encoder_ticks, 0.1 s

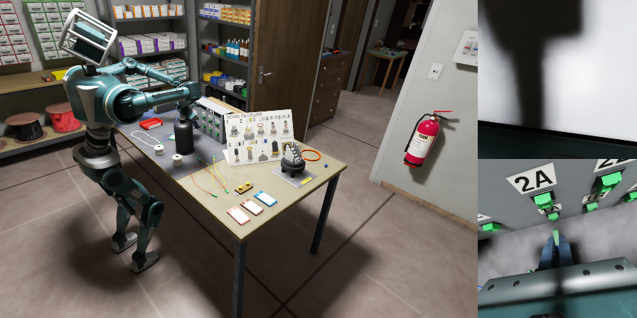R joints 97 25 -124 98 -122 57 98, 543 -124 77, 49 -6 -87, -15 -99 -1, 8. L joints 97 8 -124 59 -71 60 38, 600 76 101, 14 -2 -99, -13 -99 0, 8. Torso joints 417. Base. Camera -522 -1356 884, 65 53 -55, 65 -76 3
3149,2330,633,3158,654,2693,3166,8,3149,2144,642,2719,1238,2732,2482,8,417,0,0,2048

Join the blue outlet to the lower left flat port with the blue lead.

3150,2330,633,3159,654,2693,3166,0,3163,2160,633,2763,1217,2701,2513,0,417,0,0,2048
